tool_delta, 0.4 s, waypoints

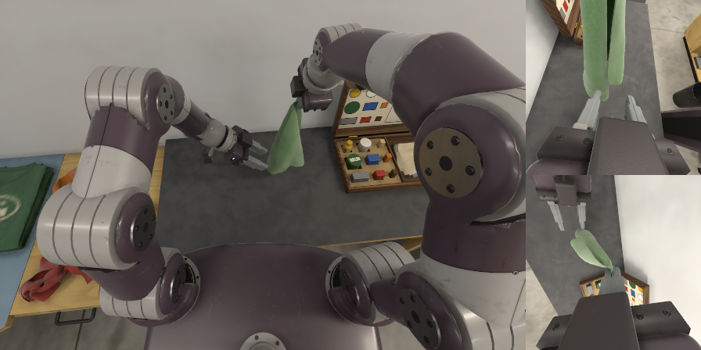R 97 440 454, -9 90 42, -13 -43 89, 2. L -3 626 413, 71 70 2, 2 1 -100, 45. Base. Head 0 60. Camera 834, 0 87 50, 100 0 0

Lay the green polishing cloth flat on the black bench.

R500500500500500500503 L519503538500501500500 B500500500
